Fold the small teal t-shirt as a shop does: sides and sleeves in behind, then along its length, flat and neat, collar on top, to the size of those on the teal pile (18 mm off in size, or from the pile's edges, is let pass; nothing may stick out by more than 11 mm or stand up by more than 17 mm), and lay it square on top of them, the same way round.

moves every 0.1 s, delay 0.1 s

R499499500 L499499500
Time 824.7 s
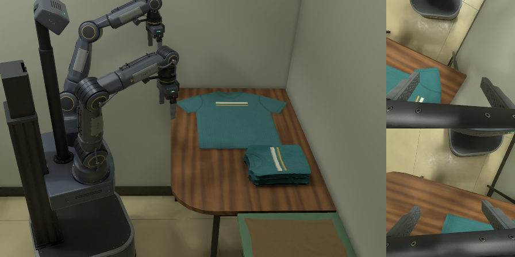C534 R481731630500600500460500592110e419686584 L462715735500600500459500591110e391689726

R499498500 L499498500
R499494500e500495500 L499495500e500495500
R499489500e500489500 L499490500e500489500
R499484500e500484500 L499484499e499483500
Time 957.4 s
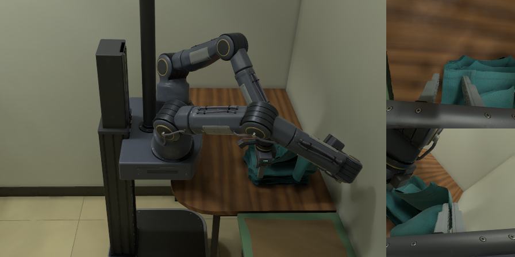C534 R610720571478524595557425533004e553671527 L571766581499599511497489599040e538657625

L499502502
hold
L499501501499500500496
hold
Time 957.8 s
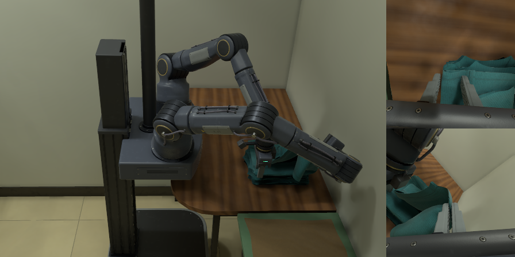C534 R610720571478524595557425533004e553671527 L571767581499599511497489599036e538657625

hold
R499499501
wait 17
L499502500
hold
L499501500500500500497
L499501500500500500509
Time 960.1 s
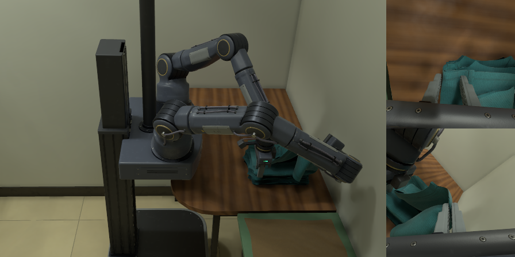C534 R610720571478524595557425533004e553671527 L571767581499599511497489599033e539657625

L499501500499500500505
hold
hold
hold
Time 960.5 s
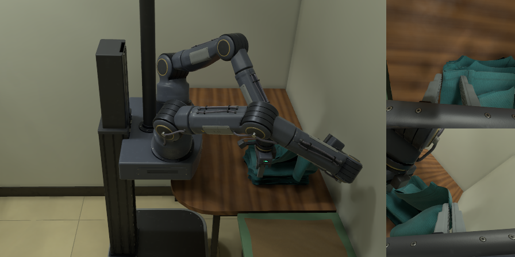C534 R610720571478524595557425533004e553671527 L571767581499599511497489599032e539657625

L498501501500500500490
hold
L499502499499500499509
hold
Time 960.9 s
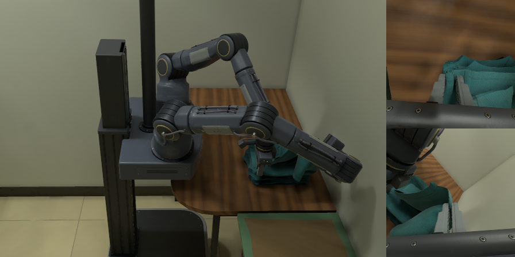C534 R610720571478524595557425533004e553671527 L571767582499599512497488599019e539657625

L498501500
hold
hold
L499501501
